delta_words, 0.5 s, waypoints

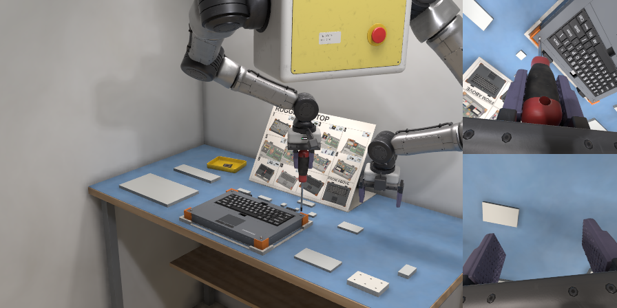R 430 710 1544, 6 98 17, 94 0 -34, 94. L 207 619 1607, 0 100 0, -100 0 6, 31. Base. Camera 829, 0 34 94, 100 1 0

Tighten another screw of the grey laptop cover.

R right 0 tipaway 0 L right 2 away 1 ccw 61 close 9 B500500500
